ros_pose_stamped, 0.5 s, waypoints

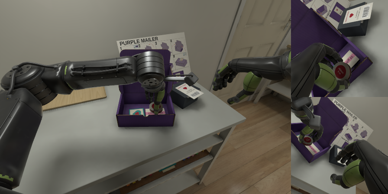R 457 -127 235, 15 20 -97, 77 59 25, 36, tips 15 21 125, 21 72 126, 4 72 125, -13 72 122, -28 75 109. L 500 63 115, -2 0 -100, -100 -2 2, 46, tips 16 -14 125, 21 -74 126, 4 -75 126, -13 -67 122, -28 -69 110. Base. Head 13 37. Camera 106 18 457, 77 18 -61, 22 -97 0
right_pose: {position: {x: 0.4570, y: -0.1269, z: 0.2348}, orientation: {x: 0.437, y: 0.890, z: 0.126, w: 0.024}}
right_gripper: {position: 0.0363}
right_thumb: {thumb_x: 0.0148, thumb_y: 0.0207, thumb_z: 0.1246}
right_index: {index_x: 0.0212, index_y: 0.0718, index_z: 0.1258}
right_middle: {middle_x: 0.0039, middle_y: 0.0721, middle_z: 0.1250}
right_ring: {ring_x: -0.0127, ring_y: 0.0724, ring_z: 0.1216}
right_little: {little_x: -0.0277, little_y: 0.0749, little_z: 0.1089}
left_pose: {position: {x: 0.4998, y: 0.0625, z: 0.1152}, orientation: {x: 0.715, y: -0.699, z: -0.009, w: 0.007}}
left_gripper: {position: 0.0457}
left_thumb: {thumb_x: 0.0159, thumb_y: -0.0140, thumb_z: 0.1246}
left_index: {index_x: 0.0209, index_y: -0.0741, index_z: 0.1259}
left_middle: {middle_x: 0.0040, middle_y: -0.0754, middle_z: 0.1257}
left_ring: {ring_x: -0.0126, ring_y: -0.0673, ring_z: 0.1215}
left_little: {little_x: -0.0279, little_y: -0.0693, little_z: 0.1095}
base: {forward: 0.0000, left: 0.0000, turn_left: 0.000}
head: {pan: 0.225, tilt: 0.653}

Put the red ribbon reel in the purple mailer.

right_pose: {position: {x: 0.4576, y: -0.1275, z: 0.2345}, orientation: {x: 0.436, y: 0.891, z: 0.125, w: 0.024}}
right_thumb: {thumb_x: 0.0147, thumb_y: 0.0208, thumb_z: 0.1247}
right_middle: {middle_x: 0.0039, middle_y: 0.0722, middle_z: 0.1250}
right_ring: {ring_x: -0.0128, ring_y: 0.0724, ring_z: 0.1216}
right_little: {little_x: -0.0276, little_y: 0.0735, little_z: 0.1095}
left_pose: {position: {x: 0.5588, y: 0.0759, z: 0.0752}, orientation: {x: 0.716, y: -0.698, z: -0.010, w: 0.007}}
left_gripper: {position: 0.0310}
left_thumb: {thumb_x: 0.0160, thumb_y: -0.0261, thumb_z: 0.1234}
left_index: {index_x: 0.0203, index_y: -0.0662, index_z: 0.1247}
left_middle: {middle_x: 0.0046, middle_y: -0.0710, middle_z: 0.1241}
left_ring: {ring_x: -0.0126, ring_y: -0.0672, ring_z: 0.1215}
left_little: {little_x: -0.0280, little_y: -0.0691, little_z: 0.1095}
base: {forward: 0.0000, left: -0.0001, turn_left: 0.000}
head: {pan: 0.226, tilt: 0.654}
